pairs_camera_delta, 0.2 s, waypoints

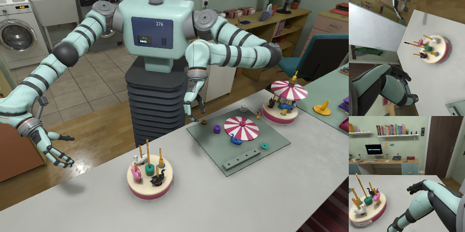R -324 107 647, 66 39 64, 30 64 -71, 81, tips 13 -10 103, 18 89 104, 3 90 105. L 81 -4 695, 40 81 42, 61 -58 54, 33, tips 12 -17 105, 20 -62 105, 5 -62 105. Base. Camera 711, 2 -76 -65

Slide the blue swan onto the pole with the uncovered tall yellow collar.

R: position x=+0 y=+0 z=+0 rotation rx=+0.0 ry=+0.0 rz=+0.1 thumb thumb_x=+0 thumb_y=+0 thumb_z=+0 index index_x=+0 index_y=+0 index_z=+0 middle middle_x=+0 middle_y=+0 middle_z=+0 | L: position x=+35 y=+16 z=+37 rotation rx=-0.7 ry=-2.7 rz=-0.7 grip=-1 thumb thumb_x=+0 thumb_y=+0 thumb_z=+0 index index_x=+0 index_y=+1 index_z=+0 middle middle_x=+0 middle_y=+0 middle_z=+0 | base forward=+0 left=+0 turn_left=+0.0
